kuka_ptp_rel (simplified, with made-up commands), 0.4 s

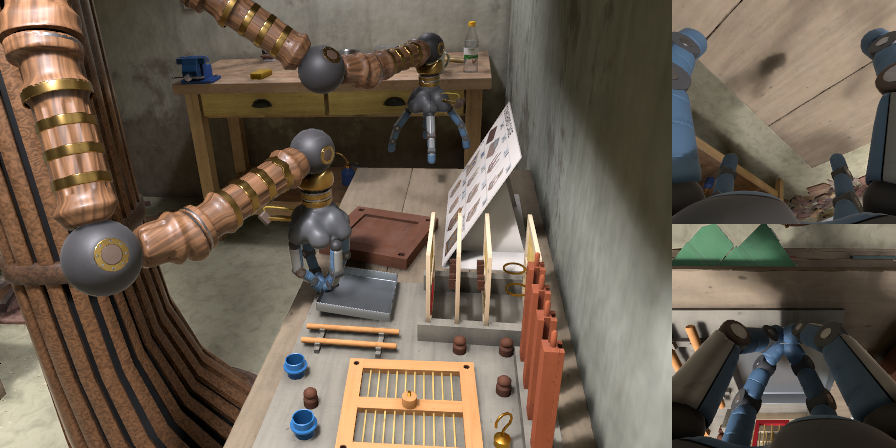R joints 75 30 -117 117 27 -101 14, 446 -118 48, 0 0 -100, 79 61 0, 3, tips 0 -11 177, 10 -1 177, -1 11 178, -11 1 178. L joints -8 50 69 70 -45 -91 36, 705 546 106, 0 0 -100, 0 -100 0, 195, tips 0 110 179, 110 0 179, 0 -110 179, -110 0 179. Torso joints 491. Camera 584 -1123 673, -9 89 -44, 100 7 -7

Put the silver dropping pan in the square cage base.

R: PTP_REL {A1 -12.72, A2 -7.54, A3 12.20, A4 -0.46, A5 -4.25, A6 -7.99, A7 3.60}
R: GRIP(0.0)
R: SET_middle({middle_x 0.9, middle_y 0.1, middle_z -0.1})
R: SET_ring({ring_x 0.9, ring_y -1.0, ring_z 0.0})
